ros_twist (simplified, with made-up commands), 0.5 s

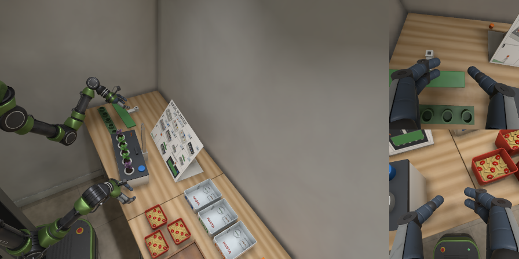R 552 -45 100, 65 3 -76, 4 -100 -1, 37, tips 0 -28 146, 12 26 147, -12 26 147. L 573 578 174, 68 20 -71, 28 -96 0, 49, tips 0 34 145, 12 -33 146, -12 -33 146. Base. Camera 589 -692 1221, 26 66 -71, 96 -26 11

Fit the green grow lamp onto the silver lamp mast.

right_twist: {linear: {x: 0.000, y: 0.000, z: 0.000}, angular: {x: 0.00, y: 0.00, z: 0.00}}
right_gripper: {position: 0.037}
right_thumb: {thumb_x: 0.000, thumb_y: 0.000, thumb_z: 0.000}
right_index: {index_x: 0.000, index_y: 0.000, index_z: 0.000}
right_middle: {middle_x: 0.000, middle_y: 0.000, middle_z: 0.000}
left_twist: {linear: {x: 0.075, y: 0.166, z: -0.119}, angular: {x: -0.15, y: 0.45, z: 0.06}}
left_gripper: {position: 0.049}
left_thumb: {thumb_x: 0.000, thumb_y: 0.000, thumb_z: 0.000}
left_index: {index_x: 0.000, index_y: 0.000, index_z: 0.000}
left_middle: {middle_x: 0.000, middle_y: 0.000, middle_z: 0.000}
cmd_vel: {linear: {x: 0.000, y: 0.000}, angular: {z: 0.000}}
